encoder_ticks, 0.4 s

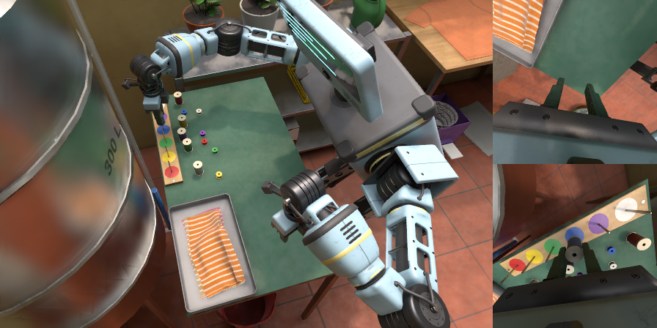R joints 131 33 -92 62 -86 95 -136, 656 -286 87, 0 -1 -100, -25 -97 1, 29. L joints 140 63 -80 129 112 -104 0, 380 272 164, 0 0 -100, -93 -36 0, 40. Torso joints 299. Base. Camera 588 579 983, -15 -54 -82, -96 27 0
3540,2422,1001,2755,1069,3129,497,29,3639,2770,1143,3516,3318,860,2050,40,299,0,0,2048

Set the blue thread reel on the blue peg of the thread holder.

3530,2425,999,2761,1065,3118,500,26,3639,2770,1143,3516,3318,860,2050,40,299,0,0,2048
